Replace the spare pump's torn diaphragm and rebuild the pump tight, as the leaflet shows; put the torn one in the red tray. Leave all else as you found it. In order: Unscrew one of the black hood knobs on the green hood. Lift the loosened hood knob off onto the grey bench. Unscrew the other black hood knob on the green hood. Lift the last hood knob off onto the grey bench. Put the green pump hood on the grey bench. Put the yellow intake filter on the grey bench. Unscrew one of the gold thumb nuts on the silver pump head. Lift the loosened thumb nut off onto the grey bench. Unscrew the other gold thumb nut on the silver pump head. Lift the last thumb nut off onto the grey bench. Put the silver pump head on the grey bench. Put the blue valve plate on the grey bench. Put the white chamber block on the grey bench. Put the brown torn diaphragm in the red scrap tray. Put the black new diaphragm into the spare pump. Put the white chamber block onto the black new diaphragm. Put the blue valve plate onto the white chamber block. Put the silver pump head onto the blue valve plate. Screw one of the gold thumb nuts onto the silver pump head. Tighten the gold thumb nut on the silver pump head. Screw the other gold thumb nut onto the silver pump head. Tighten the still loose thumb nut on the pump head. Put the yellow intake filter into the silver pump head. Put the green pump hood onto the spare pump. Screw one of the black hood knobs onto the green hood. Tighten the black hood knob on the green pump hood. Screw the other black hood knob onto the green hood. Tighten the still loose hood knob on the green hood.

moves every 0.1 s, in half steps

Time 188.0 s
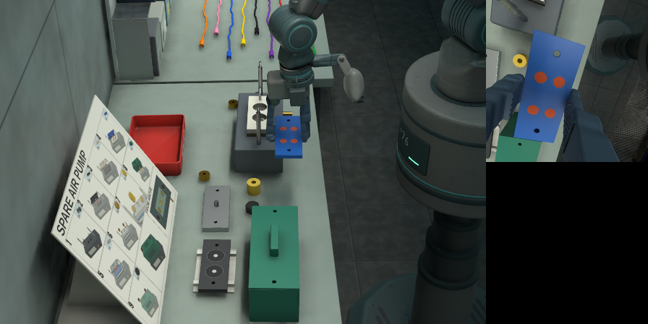C537 R525748593509600501600491495054e577609620

R525612428
R514612461
R506604486
R501594498
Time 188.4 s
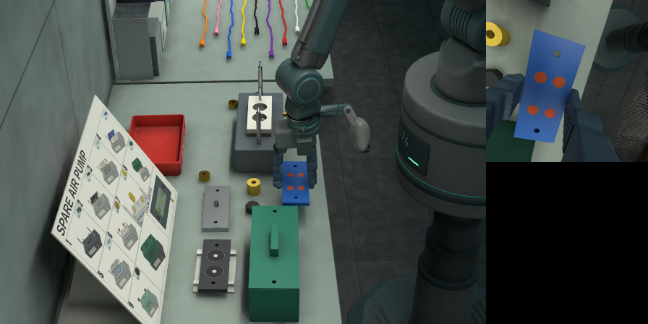C537 R527771585509600500599491495054e564621608

R501578502
R503560503
R503538503
R502522501
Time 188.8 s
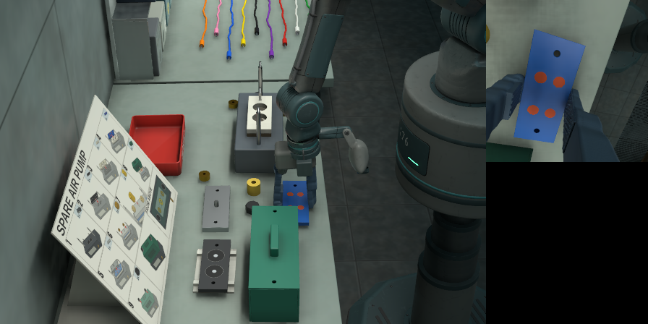C537 R527782585509600500600491495054e556630603

R501510502
R502506501500500500513
hold
hold
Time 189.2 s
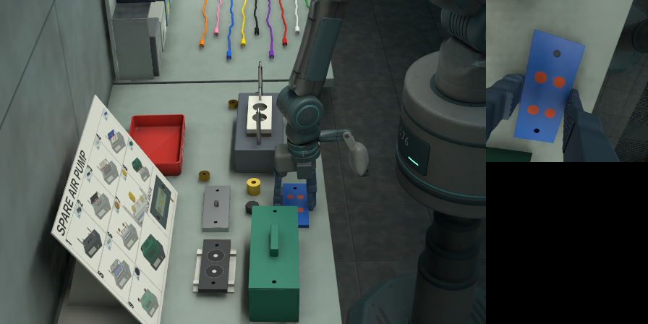C537 R528784585509600500600491495062e555631603

hold
hold
R501498502
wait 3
R504476501
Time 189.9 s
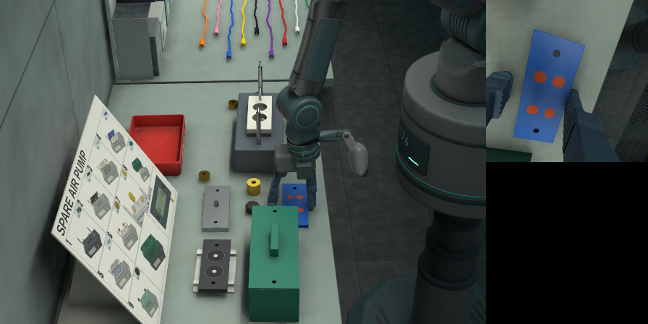C537 R527784585509600500600491495068e554631603

R507450502
R507416502
R503396503
R496384516
